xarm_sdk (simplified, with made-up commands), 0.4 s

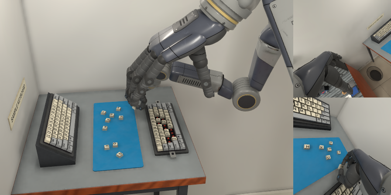R 531 -349 38, 1 0 -100, 68 -73 1, 4, tips 18 33 107, 18 59 108, 6 44 64, -10 40 57, -21 40 52. L 453 274 475, 0 0 -100, -100 0 0, 96, tips 15 12 123, 21 -106 124, 4 -106 125, -12 -107 122, -28 -104 102. Base. Camera 498 743 750, -1 -85 -52, -100 1 0
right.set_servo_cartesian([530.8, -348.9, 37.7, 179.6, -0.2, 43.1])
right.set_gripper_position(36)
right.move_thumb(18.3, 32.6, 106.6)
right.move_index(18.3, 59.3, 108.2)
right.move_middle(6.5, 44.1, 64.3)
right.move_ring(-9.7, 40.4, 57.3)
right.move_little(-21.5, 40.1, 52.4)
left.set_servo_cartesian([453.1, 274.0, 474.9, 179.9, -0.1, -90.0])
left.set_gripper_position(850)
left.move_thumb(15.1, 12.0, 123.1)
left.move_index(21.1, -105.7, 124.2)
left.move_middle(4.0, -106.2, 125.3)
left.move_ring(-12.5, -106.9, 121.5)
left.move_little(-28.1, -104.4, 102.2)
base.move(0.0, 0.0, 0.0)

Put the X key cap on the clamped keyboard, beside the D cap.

right.set_servo_cartesian([499.8, -313.8, 39.5, 179.9, 0.0, 77.7])
right.set_gripper_position(5)
right.move_thumb(17.3, 38.6, 103.6)
right.move_index(19.4, 53.2, 105.2)
right.move_middle(6.5, 44.6, 63.4)
right.move_ring(-10.6, 41.9, 55.9)
right.move_little(-21.7, 41.8, 50.8)
left.set_servo_cartesian([453.7, 273.9, 474.7, 179.8, -0.1, -90.0])
